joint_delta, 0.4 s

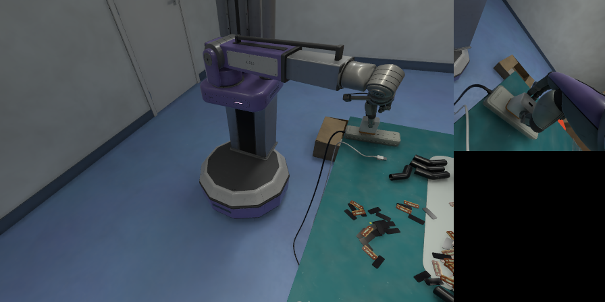R joints -73 93 159 39 -99 -112, 122 618 76, -3 17 -99, -99 -11 1, 25, tips 15 27 121, 23 67 122, 6 67 122, -8 28 65, -17 31 57. Torso joints 490. Camera 905 573 584, -59 -45 -67, -51 85 -12

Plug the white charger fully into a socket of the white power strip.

R500504500500497503485t503526490i499487497m499487495r500500499l501499502
